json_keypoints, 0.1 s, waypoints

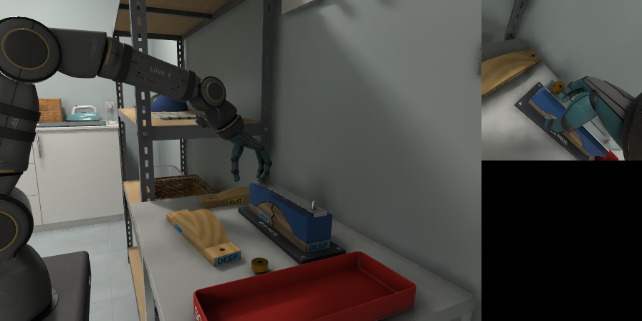R 537 86 931, 0 0 -100, 100 0 0, 47, tips 13 9 104, 18 67 105, 3 69 106. Base. Camera 229 -571 1118, 39 90 -20, 92 -40 1
{"arm": {"points": [536.3, 86.7, 1051.4, 503.0, 86.1, 931.4, 570.1, 86.5, 931.5], "thumb": [12.9, 8.6, 104.4], "index": [17.9, 67.2, 105.2], "middle": [3.4, 69.4, 105.5]}, "base": [0.0, 0.0, 0.000]}

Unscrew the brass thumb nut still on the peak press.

{"arm": {"points": [560.0, 77.2, 1050.5, 525.6, 77.5, 930.6, 593.8, 77.8, 930.4], "thumb": [13.0, 8.7, 104.4], "index": [17.8, 70.1, 105.1], "middle": [3.3, 70.0, 105.6]}, "base": [0.1, -0.2, -0.001]}
